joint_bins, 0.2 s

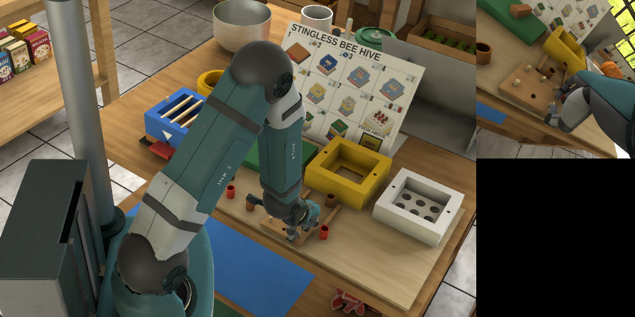R joints -44 36 135 -28 0, 364 316 30, 0 0 -100, 71 70 0, 8, tips 18 31 106, 18 64 108, 7 43 74. Torso joints 708. Base. Camera 157 -578 1053, 4 75 -66, 100 -2 4

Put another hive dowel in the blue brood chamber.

128 128 128 128 128 1 128 132 128 128 124 129 128 128 128 128 128 128 128
